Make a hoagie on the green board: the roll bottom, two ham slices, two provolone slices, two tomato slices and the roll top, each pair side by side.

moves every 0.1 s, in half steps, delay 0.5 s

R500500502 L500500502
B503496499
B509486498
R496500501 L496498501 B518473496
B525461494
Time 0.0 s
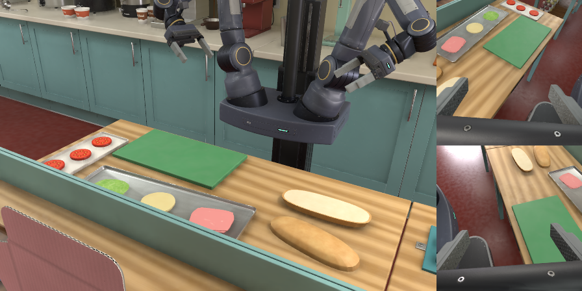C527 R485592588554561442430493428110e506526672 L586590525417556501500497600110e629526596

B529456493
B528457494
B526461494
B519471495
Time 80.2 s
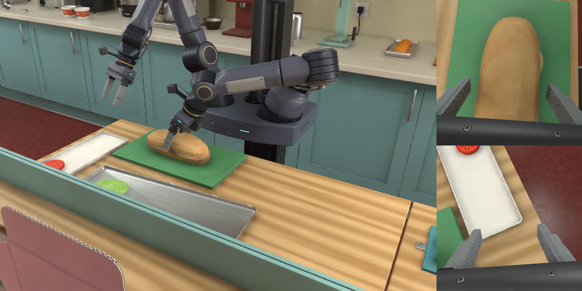C527 R408629584462587468436500577075e455528657 L469646543459587525552500586104e569577517

L504434497500498500500
L515430477500492500500
L525436455500486500500
L536446433500480500500
L542458422500478500500
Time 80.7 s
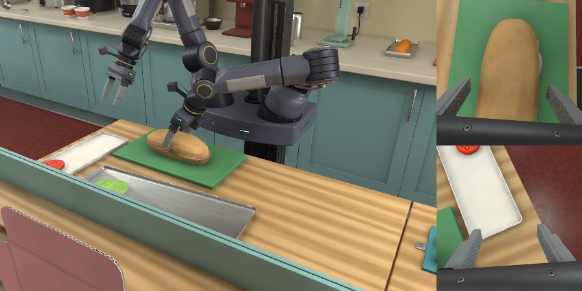C527 R408629584462587468436500577075e455528657 L469643543458587525552500586104e569576517

L547462415500476500500
L545462418500476500500
L542464422498476500500
L534470438498480500500
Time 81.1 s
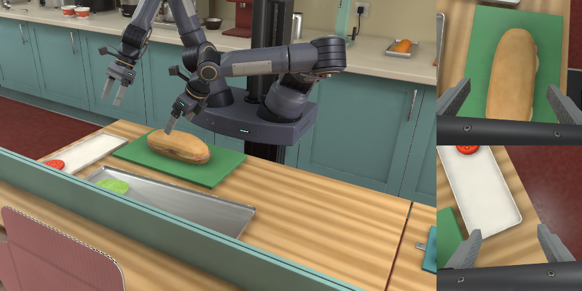C527 R408629584462587468436500577075e455528657 L472628536457587522545500589104e577568521

L527478455500486500500
L518486471500492500500
L508494487500496500500
hold
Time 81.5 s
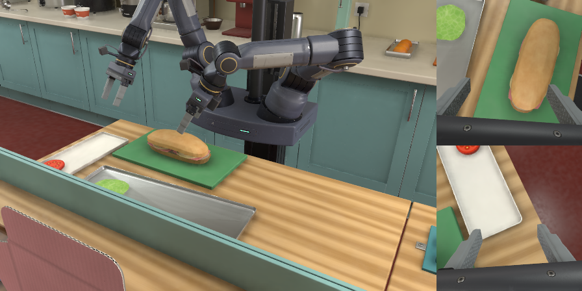C527 R408629584462587468436500577075e455528657 L482620518453587514528500596104e587565524

hold
hold
hold
hold
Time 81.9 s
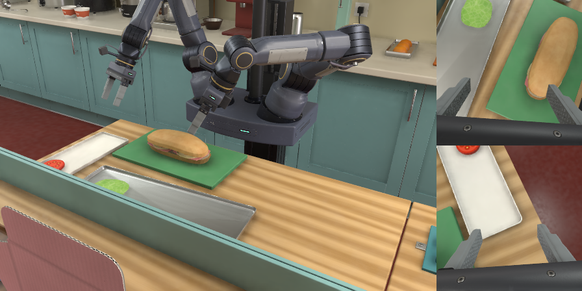C527 R408629584462587468436500577075e455528657 L487616510452587510520500598104e590564526

hold
hold
hold
hold
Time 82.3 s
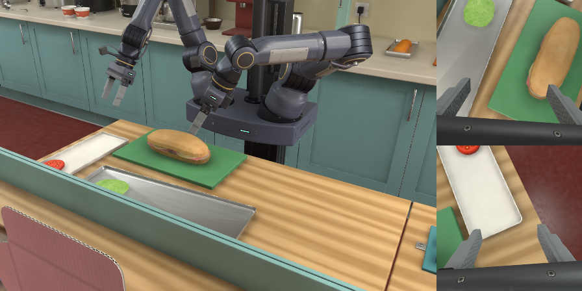C527 R408629584462587468436500577075e455528657 L487616509452587510519500598104e590564526

hold
hold
hold
hold
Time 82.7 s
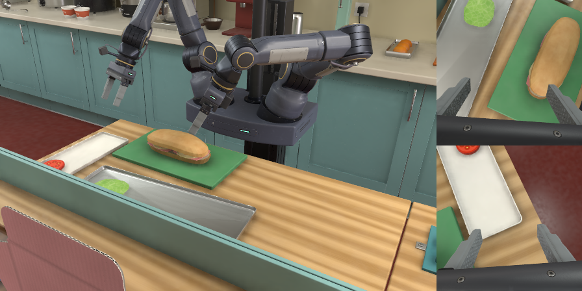C527 R408629584462587468436500577075e455528657 L487616509452587510519500598104e590564526

done
